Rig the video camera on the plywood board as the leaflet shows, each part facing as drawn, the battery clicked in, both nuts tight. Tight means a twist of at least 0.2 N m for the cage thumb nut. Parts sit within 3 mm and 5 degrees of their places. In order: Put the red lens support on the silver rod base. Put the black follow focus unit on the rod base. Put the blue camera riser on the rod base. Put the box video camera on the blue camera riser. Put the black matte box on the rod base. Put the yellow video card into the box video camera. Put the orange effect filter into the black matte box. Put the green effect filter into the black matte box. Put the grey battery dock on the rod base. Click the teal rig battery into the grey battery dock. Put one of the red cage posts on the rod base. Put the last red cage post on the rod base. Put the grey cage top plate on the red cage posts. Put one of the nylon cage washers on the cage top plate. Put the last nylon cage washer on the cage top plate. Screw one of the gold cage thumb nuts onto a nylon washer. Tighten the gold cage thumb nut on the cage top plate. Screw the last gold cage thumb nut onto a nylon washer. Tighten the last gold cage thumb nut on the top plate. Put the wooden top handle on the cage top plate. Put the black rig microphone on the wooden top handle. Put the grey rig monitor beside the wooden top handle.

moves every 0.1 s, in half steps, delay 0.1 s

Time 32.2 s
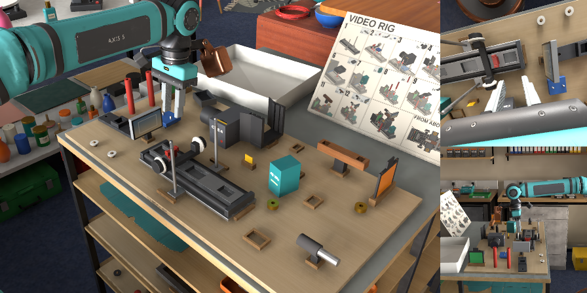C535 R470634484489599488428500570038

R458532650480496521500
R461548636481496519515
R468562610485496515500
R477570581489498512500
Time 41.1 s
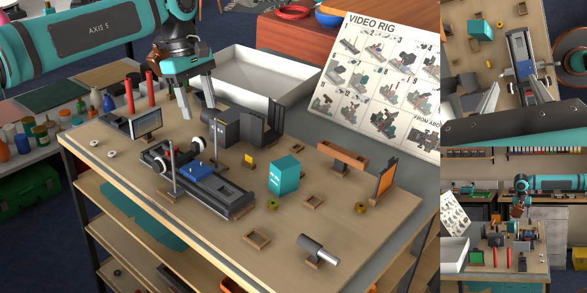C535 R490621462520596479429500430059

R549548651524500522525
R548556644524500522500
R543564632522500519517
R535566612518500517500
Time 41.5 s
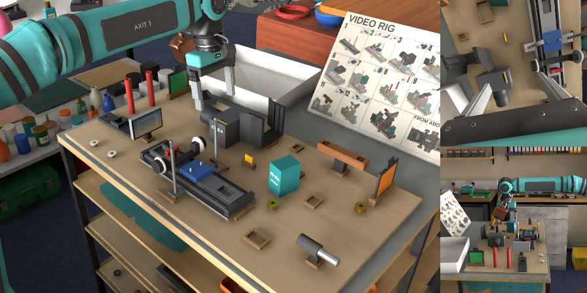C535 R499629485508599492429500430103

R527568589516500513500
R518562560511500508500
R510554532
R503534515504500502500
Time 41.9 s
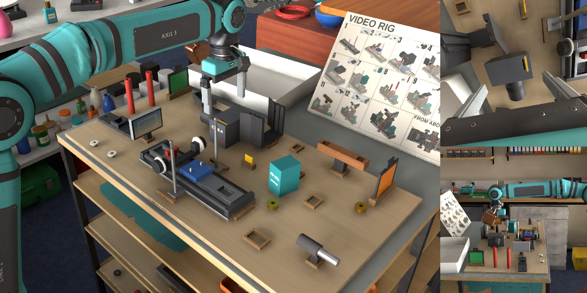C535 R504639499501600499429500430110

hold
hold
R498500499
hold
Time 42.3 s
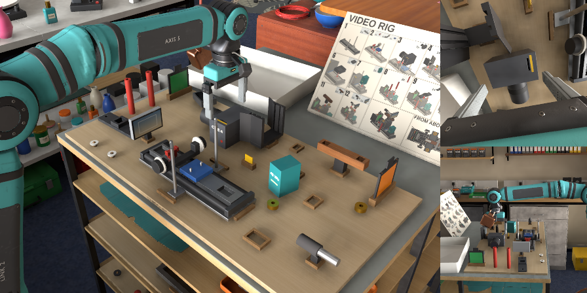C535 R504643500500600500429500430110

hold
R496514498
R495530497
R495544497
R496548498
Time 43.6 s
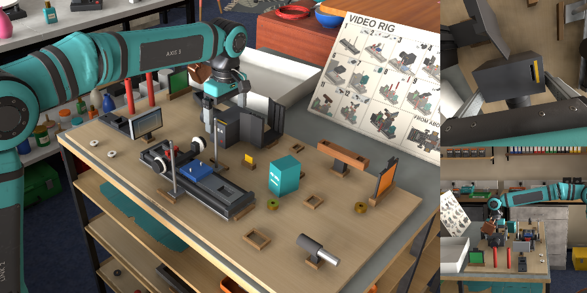C535 R504653500500600500429500430100

R498498499500500500490
R498498499500500500490
R498498499500500500490
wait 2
R498478499
R498454499
R498416499
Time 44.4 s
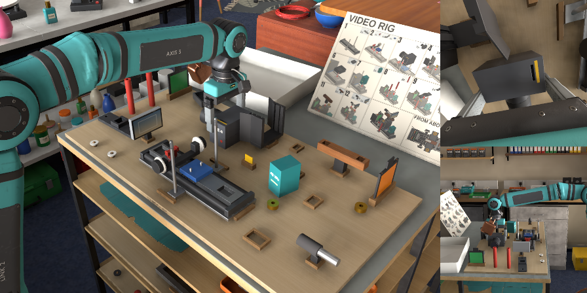C535 R504653500500600500429500430100

R494382494
R491356484
R485344469
R476348444
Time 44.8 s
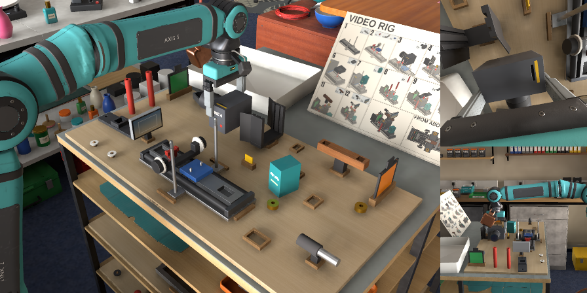C535 R503639500500600500429500430100

R466360420
R454380396
R447402379
R442428367
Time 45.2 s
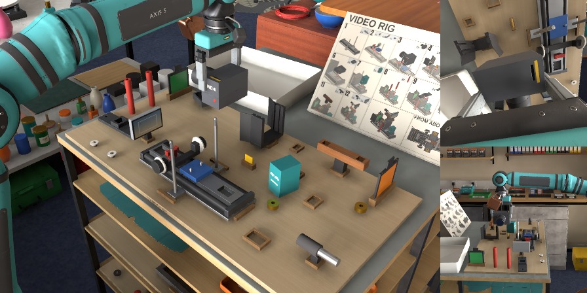C535 R499617489500600500429500430100

R438452362
R440476366
R445498378
R455520397
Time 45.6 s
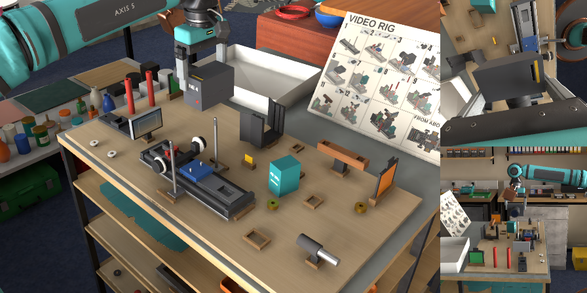C535 R490608468500600500429500430100

R464538419
R476560448
R486576472
R493592487
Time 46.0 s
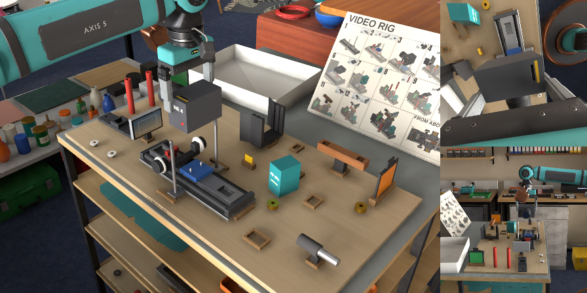C535 R483615454500600500429500430100

R496598495
R497592496
R496580498
R496562498
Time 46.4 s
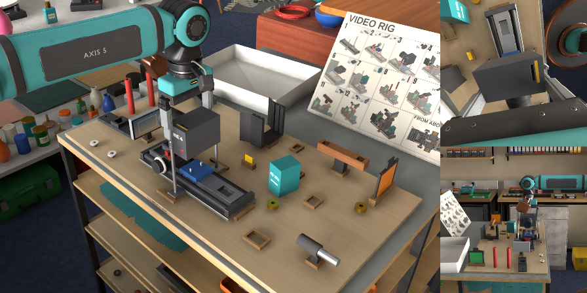C535 R483631453500600500429500430100

R496544498
R496524498
hold
hold
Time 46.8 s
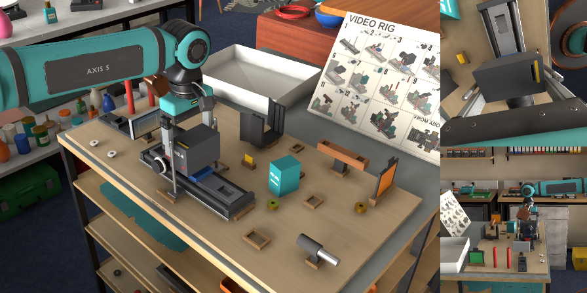C535 R483639453500600500429500430100

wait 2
R498496499
R500500500
R500504500
R498506499
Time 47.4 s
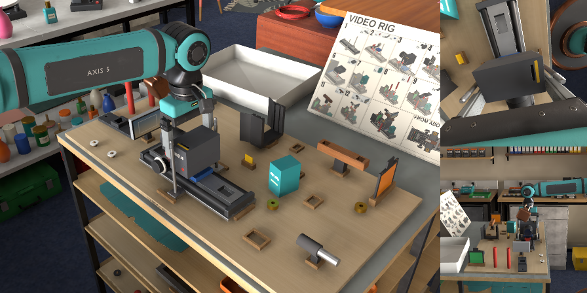C535 R483640453500600500429500430100

R499510497
R499512497
R498508499
R498502499
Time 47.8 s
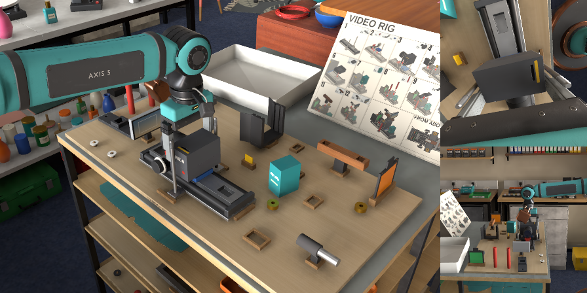C535 R483642453500600500429500430100

hold
hold
R498500499500498500510
R498500499500498500505
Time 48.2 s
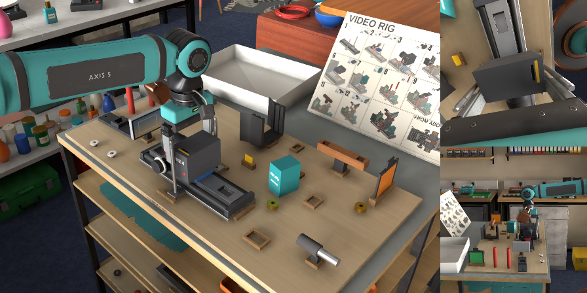C535 R483643453500600500429500430100

hold
hold
hold
hold
R498472499
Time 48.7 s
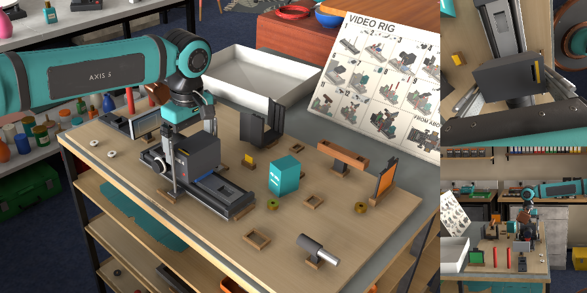C535 R483643453500600500429500429105

R498444499
R498406499
R498388499
R508388506
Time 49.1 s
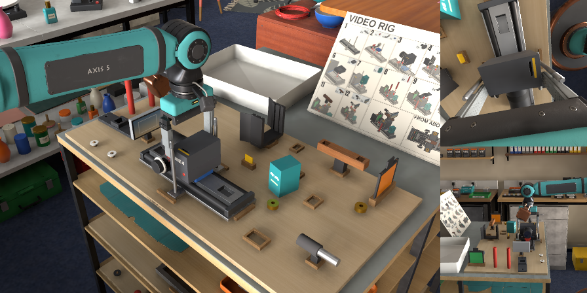C535 R483637453500600500429500429105

R521404516
R546432536
R571456558
R596480579
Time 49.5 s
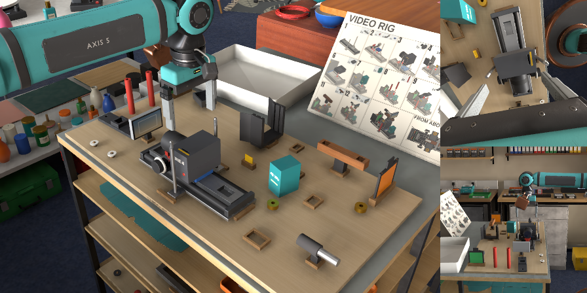C535 R487620456500600500429500429105

R617498595
R629514603
R631528607
R628540605
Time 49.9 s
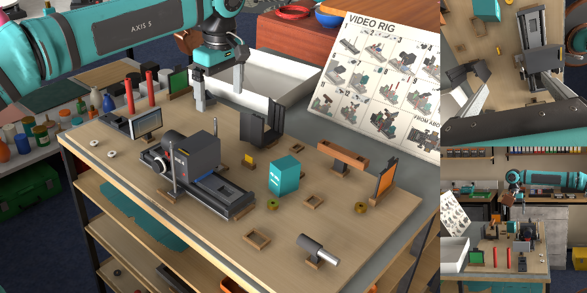C535 R503619469500600500429500429105

R620550598
R602558584
R581562569
R553560544
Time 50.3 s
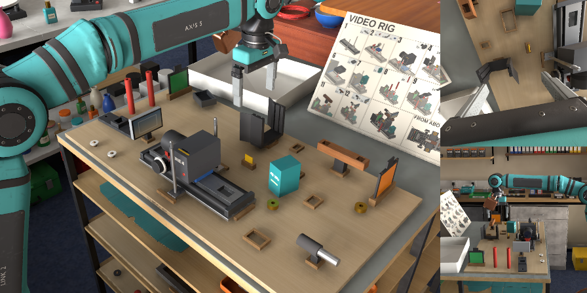C535 R523626485499600500429499429105

R530552525
R512534511
R503516504
hold
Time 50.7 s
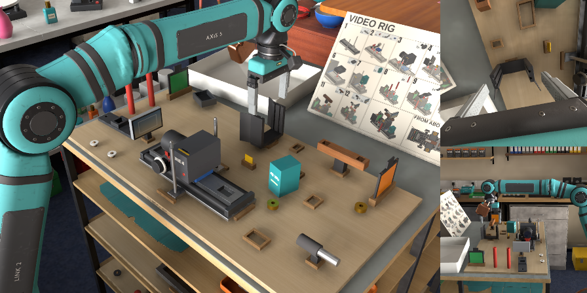C535 R530635490500600500429500429105

hold
hold
R498514499
R498530499
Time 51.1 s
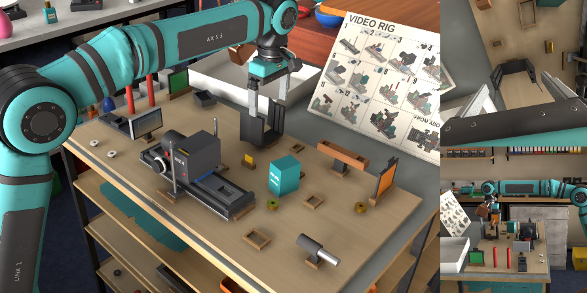C535 R530636491500600500429500429105

R498544499
R496546498
R496540498
R496532498
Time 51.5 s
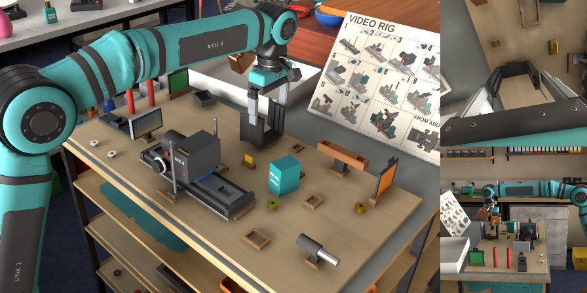C535 R530643491500600500429500429105

hold
hold
hold
R497498501500502500460
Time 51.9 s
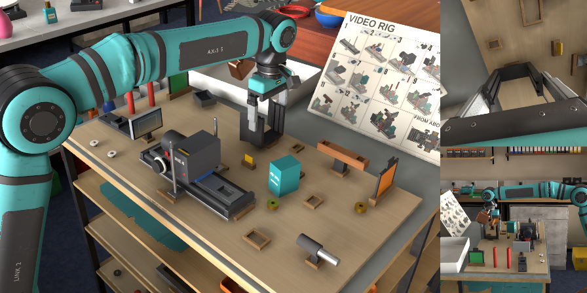C535 R530646491500600500429500429105

R497498501500502500460
R497498501500500500460
R498498499500500500490
R498498499501500498490
R496498498501500498490
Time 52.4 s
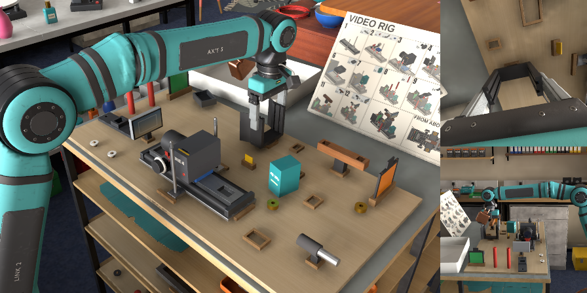C535 R530646491500600500429500430092

hold
hold
R498498499500500500500
hold
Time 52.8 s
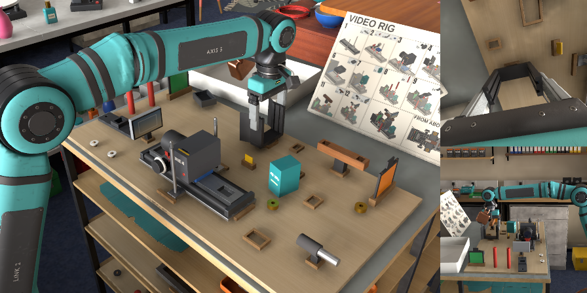C535 R530646491500600500429500430092

hold
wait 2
R496476500
R490454497
R466426491
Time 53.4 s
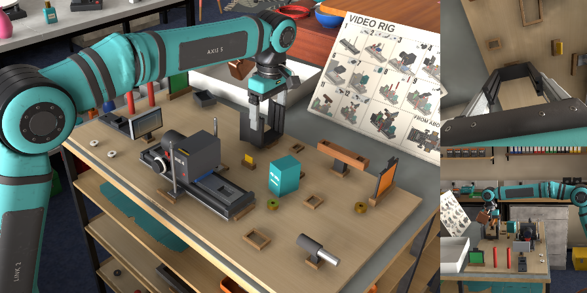C535 R530646491500600500429500430092

R437408482
R404402471
R380402465
R364412461
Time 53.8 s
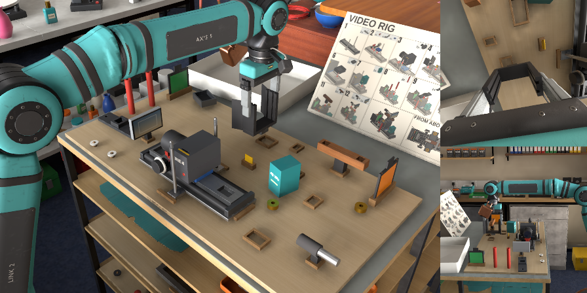C535 R523634489500600500429500430092

R356420459
R351428456
R346438456
R343450454
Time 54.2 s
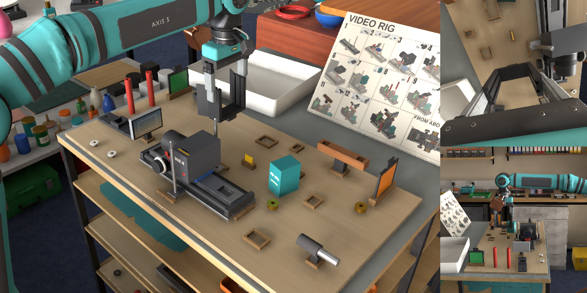C535 R501621483501600500429501430092

R343466454
R346496456
R361528459
R400566471
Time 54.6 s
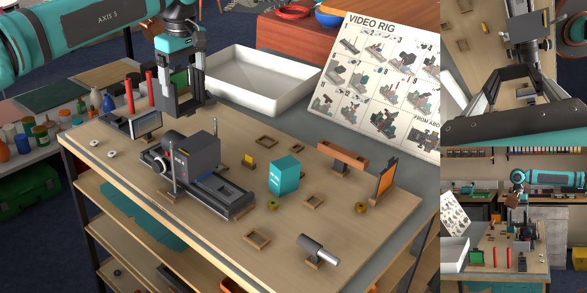C535 R477615476501600500429501430092

R440590481
R472596492
R490588497
R496568498
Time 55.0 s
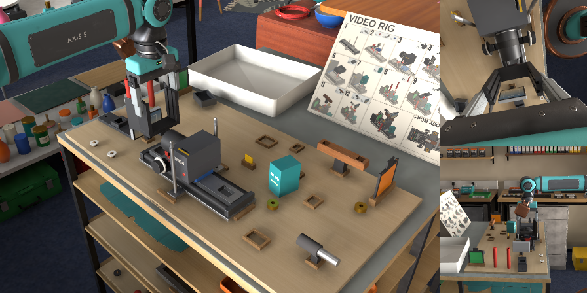C535 R464629472500600500429500430092

R498550499
R499528497
hold
hold
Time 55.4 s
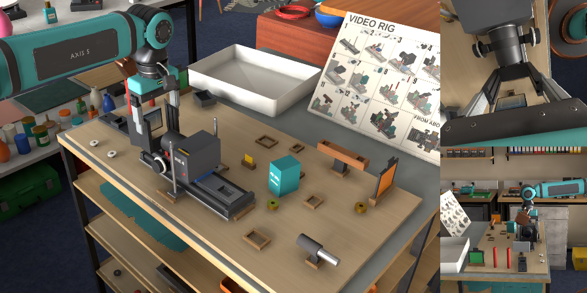C535 R464637472500600500429500430092

hold
R498500499
R500504500502500501500
R500508500
R500510500
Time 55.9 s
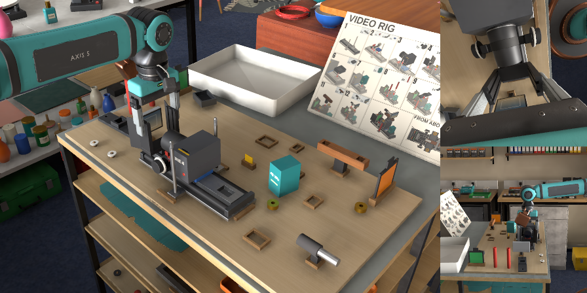C535 R464638472500600500429500430092

R499514497
R499518497
R498514499
R498508499
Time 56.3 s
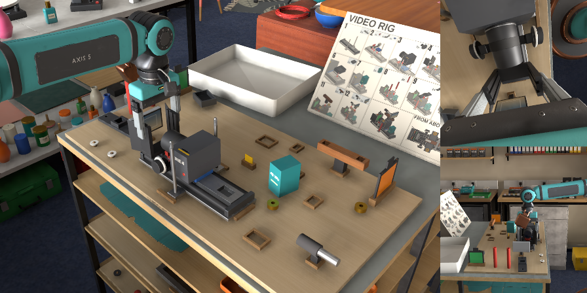C535 R464640472500600501429500430092

hold
hold
R498500499500500500510
R498500499500500500505
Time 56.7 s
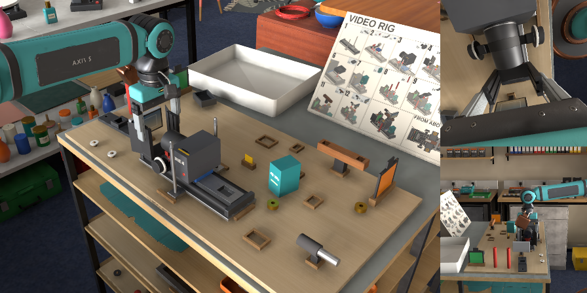C535 R464641472500600501429500430092

hold
hold
R499498497
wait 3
R498474499
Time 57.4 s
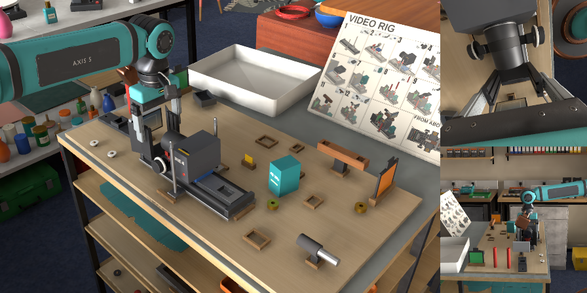C535 R464642472500600501429500430097

R498448499
R498418499
R504404497
R523410494
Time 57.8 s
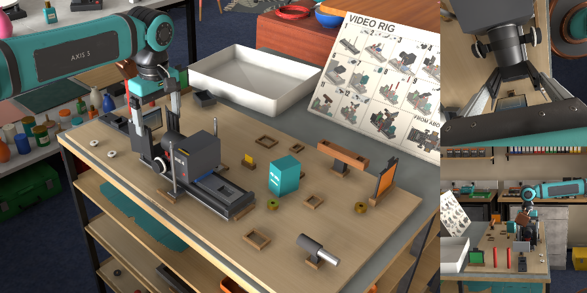C535 R464636472500600501429500430097

R548426492
R579448488
R606460484500500500474
R631472480
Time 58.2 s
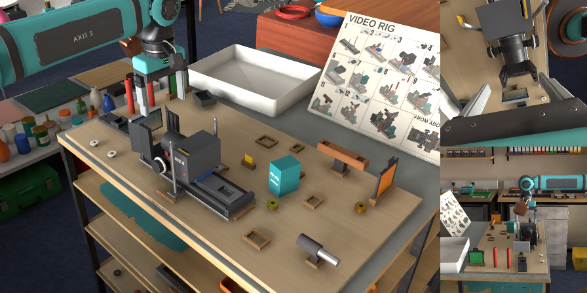C535 R470623472500600501429500430097

R650482478498500499460
R658494476498500499469
R657504478498500499461
R643516479
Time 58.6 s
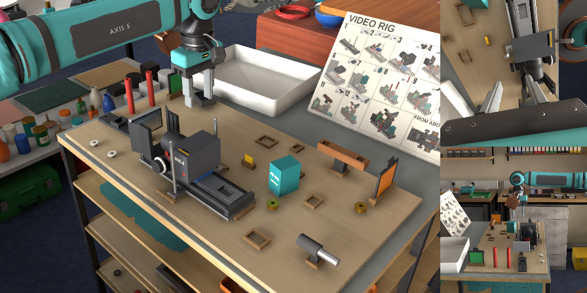C535 R492620469499600501429500429044

R623528482
R592546486
R560562489
R531586494
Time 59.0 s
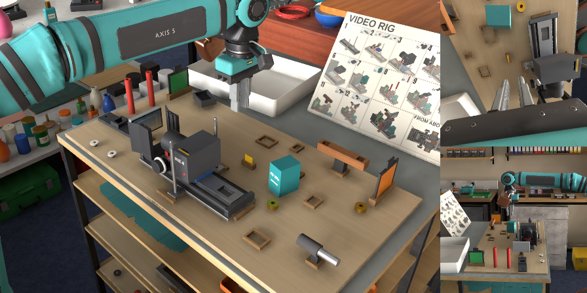C535 R514625465499600501429500430018

R514602496
R503610499
R498604499
R496586500
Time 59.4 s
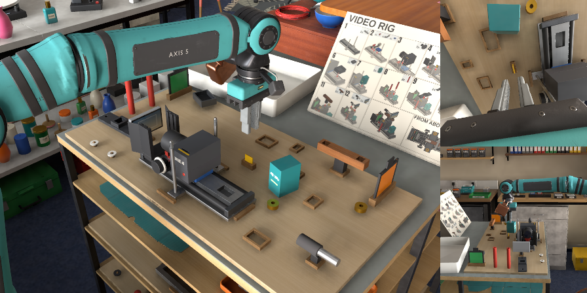C535 R517639465499600500429500430018

R496564498
R498538499
R498518499
hold
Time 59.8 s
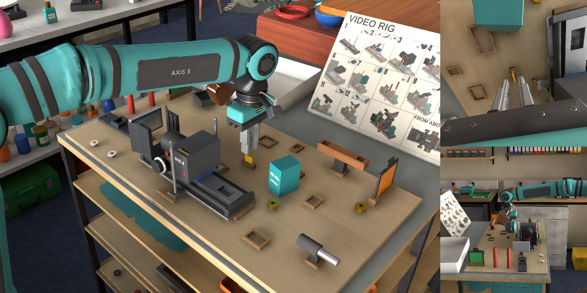C535 R517651465499600500429500430018

hold
hold
R496506500500496500500
R496516498501494498500
R496522498
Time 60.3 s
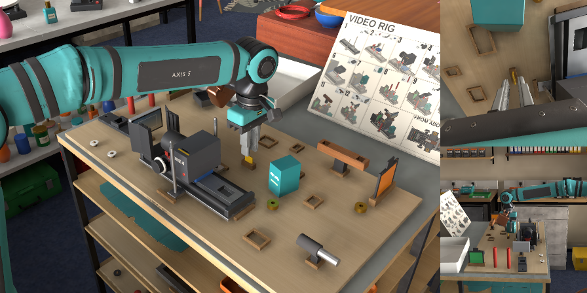C535 R517652465500600500429500429018

R496520498
R498510499498498499500
R497504501
hold
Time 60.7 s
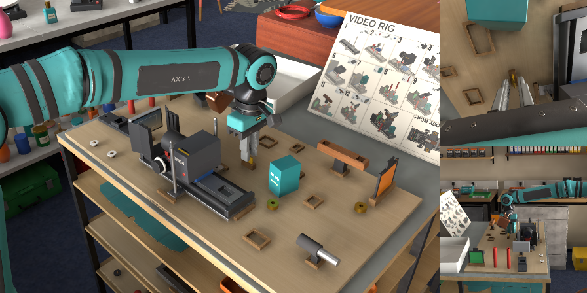C535 R517656465500600500431500428018

R498498499500500500482
hold
hold
hold
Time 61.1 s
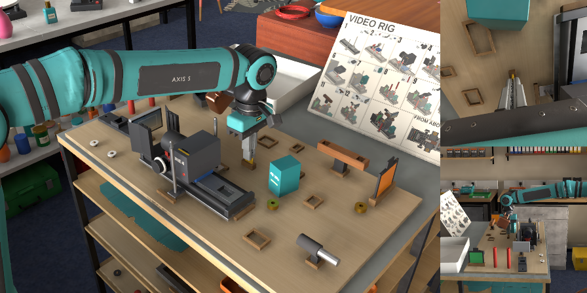C535 R517656465500600500431500427002

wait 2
R496478498
R496454498
R491418495
R482390488
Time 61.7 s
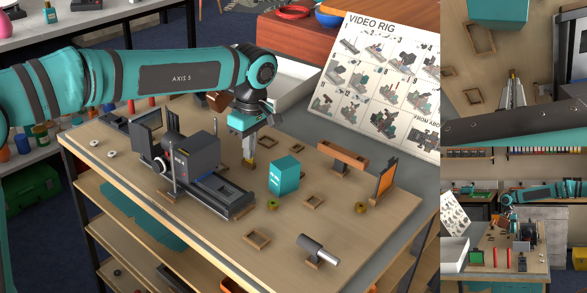C535 R517654465500600500431500428002

R462374477500500500500
R442370464500502500500
R420376450
R402388436500504500500
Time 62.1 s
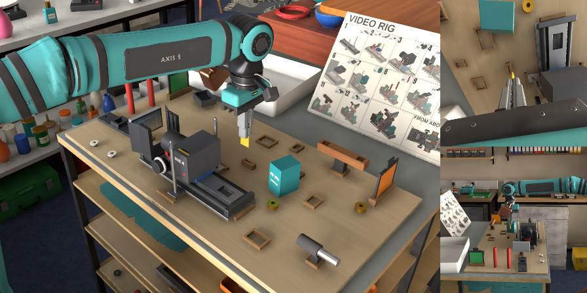C535 R513636462500600500431500428002

R391410428
R386432425
R390462430499502502500
R400488437
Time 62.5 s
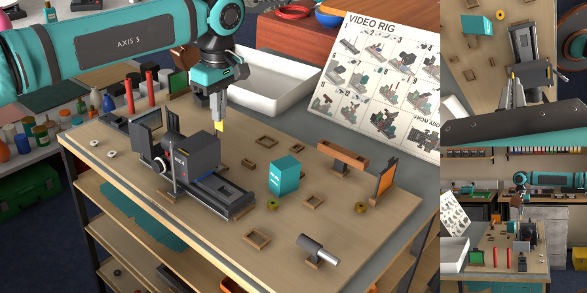C535 R495620450501600500430501429002

R423516449499504502500
R445534464
R468542479
R485540490
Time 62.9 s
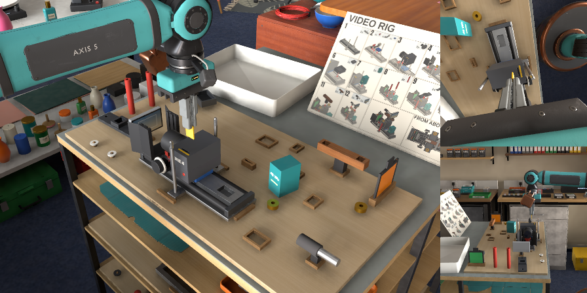C535 R483621443500600500429500430002

R493526496
hold
hold
hold
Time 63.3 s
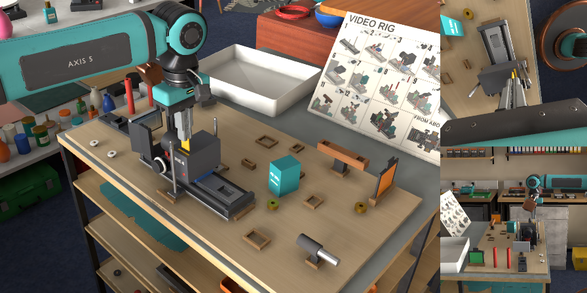C535 R482627442500600500429500430002

hold
R498502499
R500504500500498500500
R500508500
R498510499
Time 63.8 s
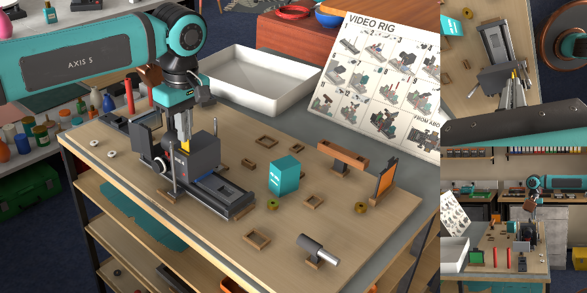C535 R482628442500600500429500429002

R498514499
R496520498
R498524499
R498528499
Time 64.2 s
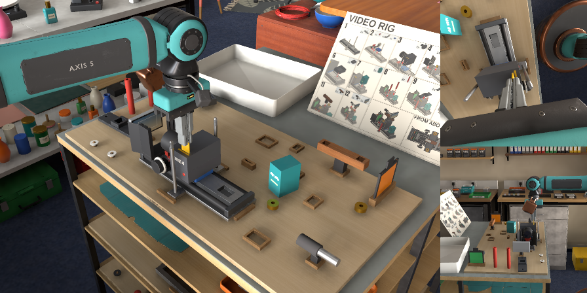C535 R482630442500600500429500429002

R498524499
R498520499
hold
hold
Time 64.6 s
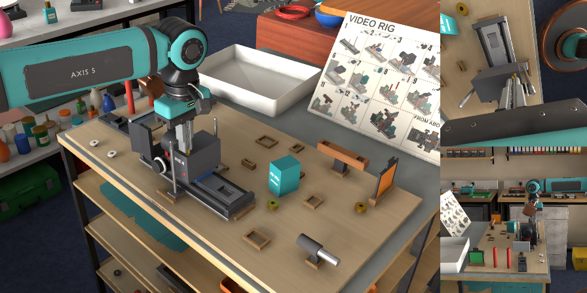C535 R482634442500600500429500429002

R499500497
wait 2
R498500499500500500510
R498500499500500500507
hold
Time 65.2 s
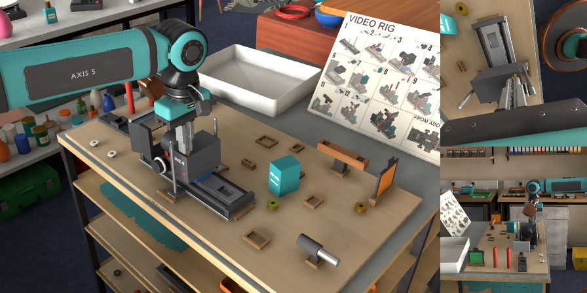C535 R482635442500600500429500429011

hold
hold
hold
hold
hold
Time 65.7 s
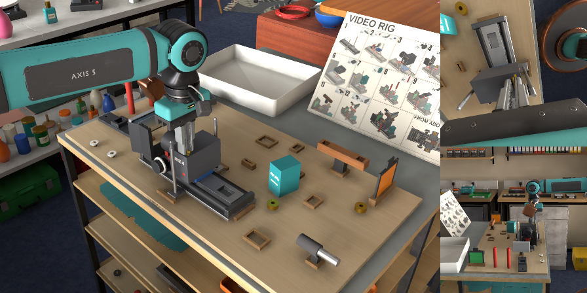C535 R482635442500600500429500429007

hold
R498474499
R501448498
R522420496
R550410495
